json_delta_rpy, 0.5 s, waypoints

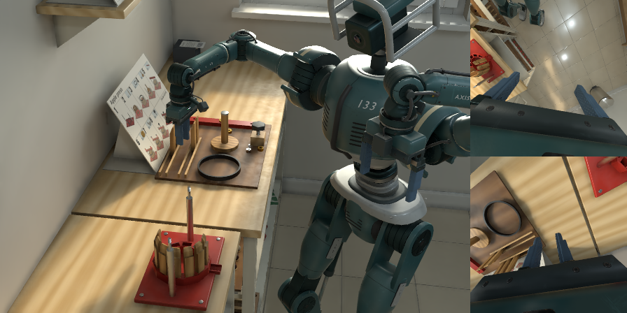R 343 -450 219, 1 1 -100, 87 49 1, 28. L 334 319 479, 0 0 -100, 0 100 0, 110. Base. Camera 1185 964 1158, -51 -69 -52, -81 59 1

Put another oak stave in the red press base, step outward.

{"right": {"position": {"x": -60.4, "y": -140.2, "z": -21.3}, "rotation": {"roll": -0.7, "pitch": 0.1, "yaw": -43.8}}, "left": {"position": {"x": 0.1, "y": 0.1, "z": 0.0}, "rotation": {"roll": 0.1, "pitch": 0.0, "yaw": 0.0}}, "base": {"forward": -0.1, "left": 0.0, "turn_left": 0.0}}
